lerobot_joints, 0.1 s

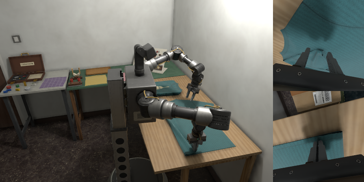R joints 99 37 -125 131 -63 -13 83, 380 -263 37, 0 0 -100, -99 -10 0, 3. L joints 106 28 -125 91 -69 27 -9, 509 270 101, -26 -3 -96, 35 -93 -7, 50. Torso joints 693. Base. Camera -64 -1235 1044, 6 87 -48, 100 -9 -4
{"right_j1.pos": 99.2, "right_j2.pos": 37.3, "right_j3.pos": -124.8, "right_j4.pos": 131.2, "right_j5.pos": -62.7, "right_j6.pos": -12.7, "right_j7.pos": 82.6, "right_grip.pos": 3, "left_j1.pos": 105.6, "left_j2.pos": 28.3, "left_j3.pos": -124.6, "left_j4.pos": 91.3, "left_j5.pos": -69.0, "left_j6.pos": 27.2, "left_j7.pos": -9.2, "left_grip.pos": 45, "t1.pos": 693.1, "forward.pos": 0.0, "left.pos": 0.0, "turn_left.pos": 0.0}

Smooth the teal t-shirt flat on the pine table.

{"right_j1.pos": 98.0, "right_j2.pos": 37.1, "right_j3.pos": -124.9, "right_j4.pos": 129.6, "right_j5.pos": -62.2, "right_j6.pos": -13.3, "right_j7.pos": 81.3, "right_grip.pos": 0, "left_j1.pos": 105.5, "left_j2.pos": 28.3, "left_j3.pos": -124.5, "left_j4.pos": 91.3, "left_j5.pos": -69.0, "left_j6.pos": 27.2, "left_j7.pos": -9.3, "left_grip.pos": 45, "t1.pos": 693.2, "forward.pos": 0.1, "left.pos": 0.0, "turn_left.pos": 0.0}
